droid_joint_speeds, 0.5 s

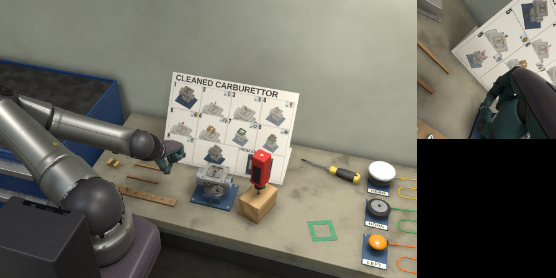R joints -64 79 -61 124 -33 -38 79, 497 20 97, 7 -25 -96, 100 5 6, 0, tips 18 37 106, 19 53 108, 6 43 68, -10 41 61, -22 40 55. Torso joints 807. Base. Camera -445 -399 1097, 72 23 -65, 30 -95 0

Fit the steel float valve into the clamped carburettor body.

[0.55, -0.10, -0.12, -0.18, -0.33, -0.04, 0.12, 1.00, 0.000, 0.000, 0.000, 0.000, 0.000, 0.000, 0.000, 0.000, 0.000, 0.000, 0.000, 0.000, 0.000, 0.000, 0.000, 0.000, 0.000, 0.000, 0.000]
